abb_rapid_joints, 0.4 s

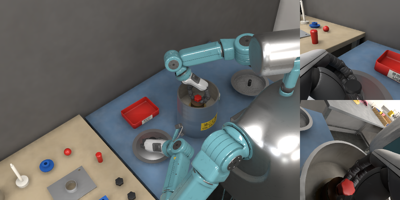R joints 94 -12 -99 49 109 -114 -153, 441 5 175, 0 1 -100, -81 -59 -1, 28, tips 15 25 124, 22 68 126, 4 67 125. L joints 6 40 -40 122 -25 -72 134, 456 236 47, 62 -35 -71, -49 -87 0, 23, tips 15 -28 124, 21 -66 125, 4 -65 124. Torso joints 295. Base. Camera -305 686 1283, 58 -34 -74, -57 -82 -6
T_ROB_R: MoveAbsJ [94.2,-11.9,-99.1,48.9,109.1,-114.2,-152.8], vmax, fine, tool0;
T_ROB_R: g_MoveTo 27.8;
T_ROB_R: Set_thumb [14.7,24.9,124.3];
T_ROB_R: Set_index [22.1,68.4,125.6];
T_ROB_R: Set_middle [3.6,66.9,125.3];
T_ROB_L: MoveAbsJ [6.0,40.1,-40.0,121.9,-24.6,-72.0,133.8], vmax, fine, tool0;
T_ROB_L: g_MoveTo 23.4;
T_ROB_L: Set_thumb [15.0,-27.5,124.2];
T_ROB_L: Set_index [21.3,-66.5,125.0];
T_ROB_L: Set_middle [4.1,-65.4,124.5];
Set_torso [295.2];
Set_base [0.0,0.0,0.0];

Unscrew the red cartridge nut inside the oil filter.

T_ROB_R: MoveAbsJ [91.5,1.4,-92.3,57.7,120.0,-97.6,-110.3], vmax, fine, tool0;
T_ROB_R: g_MoveTo 37.9;
T_ROB_R: Set_thumb [14.8,20.4,124.3];
T_ROB_R: Set_index [21.0,72.7,125.5];
T_ROB_R: Set_middle [3.6,72.6,125.2];
T_ROB_L: MoveAbsJ [6.0,40.0,-40.0,122.0,-24.7,-72.1,133.8], vmax, fine, tool0;
T_ROB_L: g_MoveTo 8.8;
T_ROB_L: Set_thumb [16.5,-51.4,116.2];
T_ROB_L: Set_index [19.8,-49.7,119.1];
T_ROB_L: Set_middle [4.1,-58.2,121.8];
